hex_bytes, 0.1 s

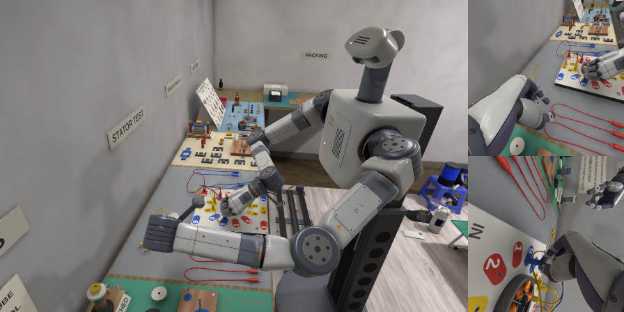R -11 678 786, -58 71 41, -57 0 -82, 0, tips 15 39 124, 17 55 125, 6 44 73, -10 40 65, -21 39 59. L -112 587 571, 41 87 29, 58 0 -82, 8, tips 15 -30 125, 15 -63 125, 6 -43 74, -10 -40 66, -22 -39 60. Base. Camera 744, 2 48 88, 100 -3 0

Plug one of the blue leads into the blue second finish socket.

8037FC806800800800FFF7FC7F280B7FA80D8108008017EF8007FD7EF80B8077E8800800800800800800E9E800800800800800800800800800800800800800800800800800800
